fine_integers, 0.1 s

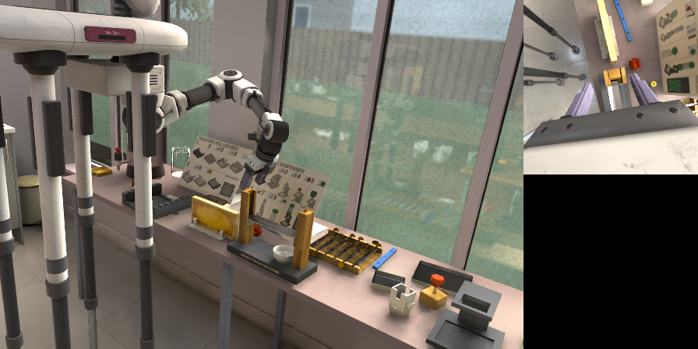R 458 -284 259, 10 45 -89, 100 -2 10, 67. Base. Camera -623 -1099 733, 77 55 -31, 60 -79 8
45848,-28355,25881,-19980,-20013,-5745,6719,0,0,0

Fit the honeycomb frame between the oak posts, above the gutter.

46024,-22322,24987,-19721,-19734,-5526,4720,0,-2,-1
